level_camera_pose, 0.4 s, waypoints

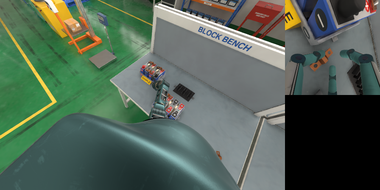R 181 775 545, 38 74 55, 92 -34 -17, 42, tips 0 -29 153, 26 15 152, -25 15 152. Base. Camera 822, 0 87 49, 100 0 0
R545694386538574555592466483042t500500500i500500500m500500500 B500500500

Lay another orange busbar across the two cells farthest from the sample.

R545699386538574555593466483022t500509500i493496500m507496500
